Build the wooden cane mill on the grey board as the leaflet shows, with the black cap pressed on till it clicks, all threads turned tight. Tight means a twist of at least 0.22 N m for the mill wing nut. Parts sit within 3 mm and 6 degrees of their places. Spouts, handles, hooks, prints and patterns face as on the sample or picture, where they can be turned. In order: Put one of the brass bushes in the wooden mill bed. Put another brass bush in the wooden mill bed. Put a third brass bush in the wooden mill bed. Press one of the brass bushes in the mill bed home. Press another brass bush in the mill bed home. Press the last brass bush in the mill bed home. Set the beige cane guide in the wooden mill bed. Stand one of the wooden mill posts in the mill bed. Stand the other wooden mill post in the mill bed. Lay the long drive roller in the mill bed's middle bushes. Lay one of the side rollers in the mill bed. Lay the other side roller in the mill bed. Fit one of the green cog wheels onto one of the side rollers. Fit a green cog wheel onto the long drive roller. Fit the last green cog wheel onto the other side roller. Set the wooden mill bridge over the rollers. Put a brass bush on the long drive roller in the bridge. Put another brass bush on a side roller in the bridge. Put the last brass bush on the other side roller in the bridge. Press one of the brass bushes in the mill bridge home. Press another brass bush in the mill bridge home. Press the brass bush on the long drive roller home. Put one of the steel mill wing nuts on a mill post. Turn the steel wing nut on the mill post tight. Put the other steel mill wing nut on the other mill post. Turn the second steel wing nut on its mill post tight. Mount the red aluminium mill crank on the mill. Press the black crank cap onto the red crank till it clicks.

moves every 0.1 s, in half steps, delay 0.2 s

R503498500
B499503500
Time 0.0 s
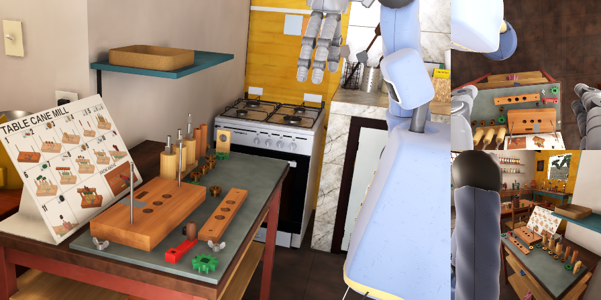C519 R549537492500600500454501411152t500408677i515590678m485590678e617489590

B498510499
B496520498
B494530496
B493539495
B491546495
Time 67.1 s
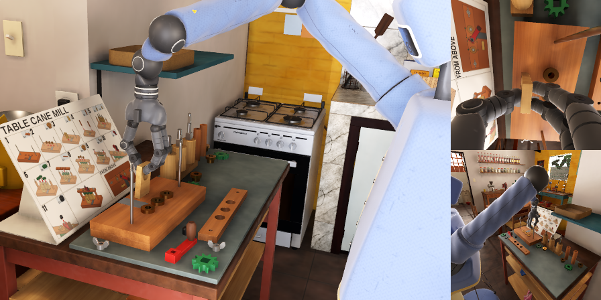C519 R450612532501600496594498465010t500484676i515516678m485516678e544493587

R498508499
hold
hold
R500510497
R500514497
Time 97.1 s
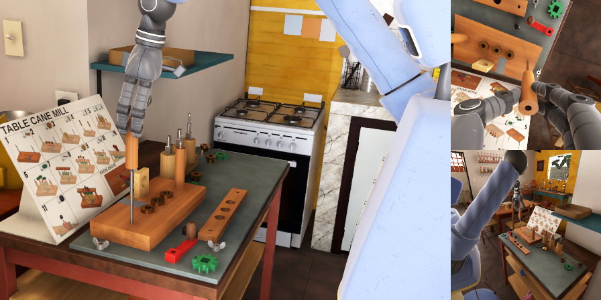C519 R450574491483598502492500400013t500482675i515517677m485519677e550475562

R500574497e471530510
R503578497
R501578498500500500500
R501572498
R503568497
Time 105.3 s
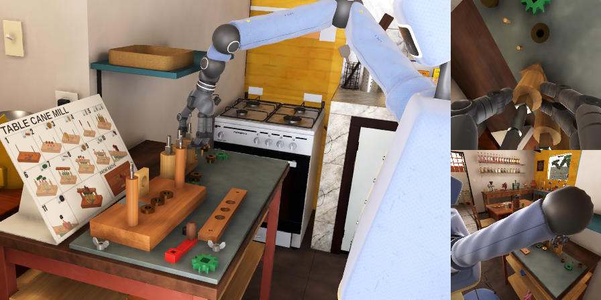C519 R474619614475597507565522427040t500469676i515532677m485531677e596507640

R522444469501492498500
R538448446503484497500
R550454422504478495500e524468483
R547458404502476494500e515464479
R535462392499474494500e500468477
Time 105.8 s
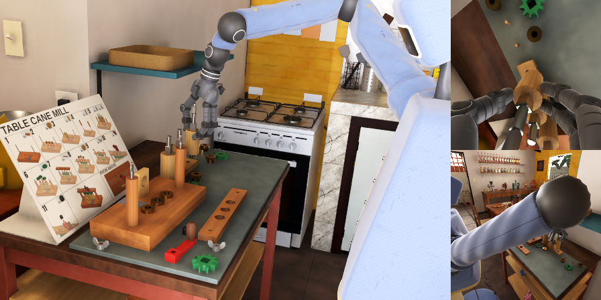C519 R479608608476597506569521431039t500470676i515532678m485531677e601501637

R522464387499472494500e489470473
R513466385498472496500e480472468
R509464384498474496500e475474467
R507462383497474497500e472476467
R505466383495472496500e468478466
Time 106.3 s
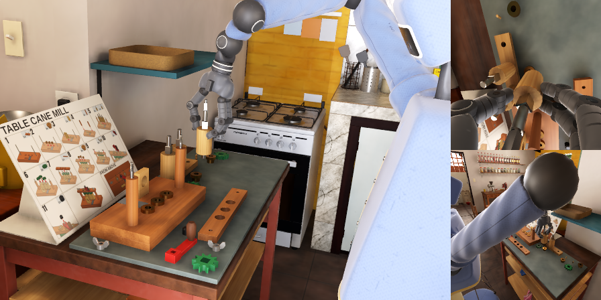C519 R488599580479598502585519451039t500470676i515532678m485531677e600491629

R499472383495472496500e462480464
R484482387497472497500e449486461
R465492387497470497500e431494458
R445504396494472498500e417504456
R428518408494474498500e407512456
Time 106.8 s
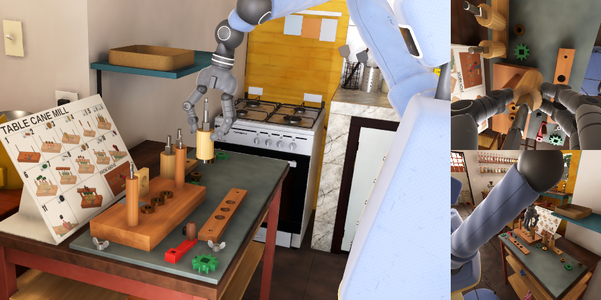C519 R488592549482598495595516474039t500470676i515532678m485531678e590483617

R418526421496474499500e406520455
R413530430497476500500e407526453
R426532445496482502500e424530464
R446536462496486502500e441530478
R468526479
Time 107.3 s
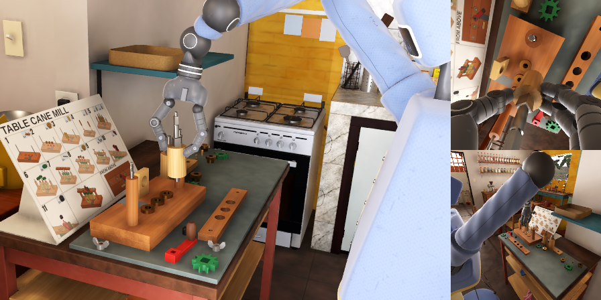C519 R468597525487598488599513498039t500470676i515532678m485531678e565485602

R488512493499498502500
hold
R501496498
hold
R498500496500498503500
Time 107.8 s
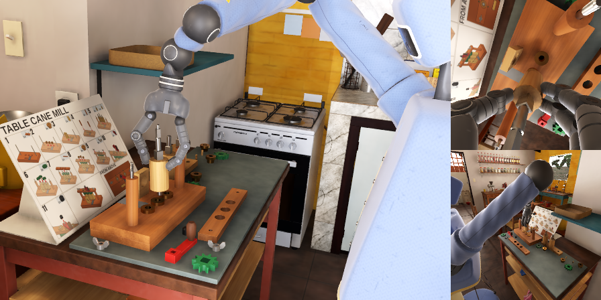C519 R461604520487598486599513504039t500470676i515532678m485531678e557489599

R499506494501494508500
R501510496502494510500
R503512497
R503512497
R500512497
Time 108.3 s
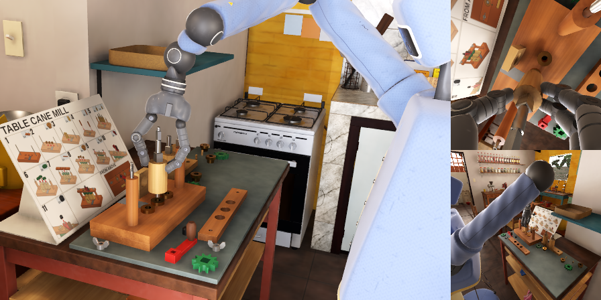C519 R460605520483598486598518507039t500470676i515532678m485531678e557490600

R500510497
R500510497
R501510498
R503510497
R503506497
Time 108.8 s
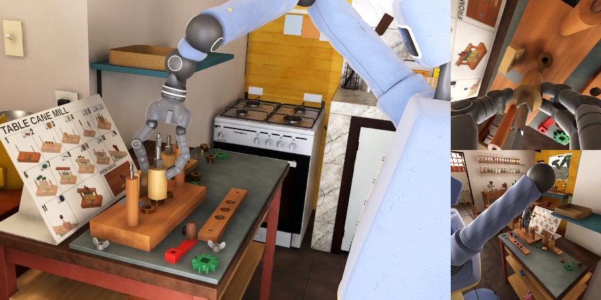C519 R460610520483598486598518507039t500470676i515532678m485531677e555492601

hold
R500496497
hold
hold
R501498498t500512497i500489498m500489498
Rt500499500i500499500m500499500
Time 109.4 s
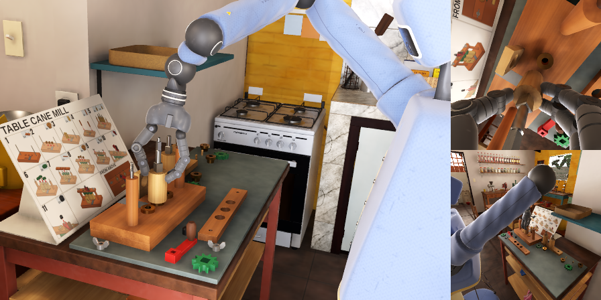C519 R460612520483598486598518507039t500470676i515532678m485531678e555493601

Rt500499500i500501500m500501500
Rt500498500i500503500m500503500
Rt500497500i500504500m500504500
Rt500491500i500508500m500508500
R501498496t500490500m500508500
hold
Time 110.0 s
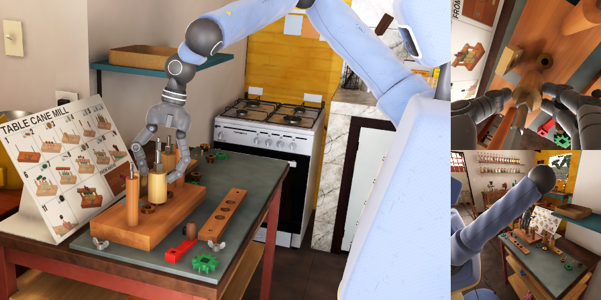C519 R460612520483597486598518507047t500466676i515536678m485535678e555493601

hold
Rm500501500
R503488500
R504470501
R510454516503502497500e524476499
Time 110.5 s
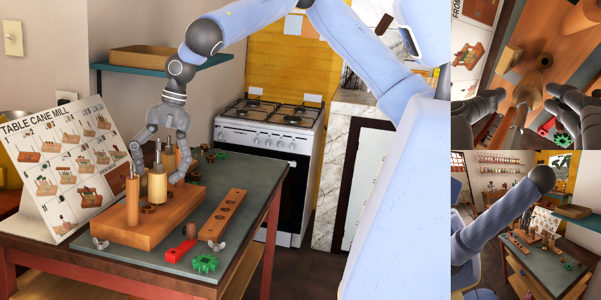C519 R460612520483598486598518507062t500457676i515542678m485542678e555493601

R519450541505508494500e537468499
R531454564509512492500e543468504
R544462582512514492500e548468508
R545474590515510491500e546470506
R538488600518506491500e539478503
